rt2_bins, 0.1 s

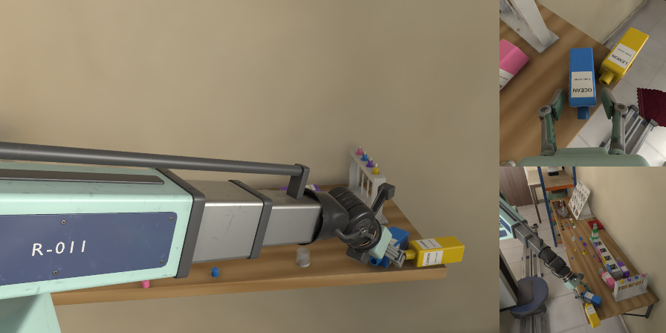R 482 -616 24, 49 -51 -71, -72 -69 0, 63. Camera -198 -315 530, 91 -5 -40, -7 -100 -3

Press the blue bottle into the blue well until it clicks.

0 128 128 128 128 128 128 195
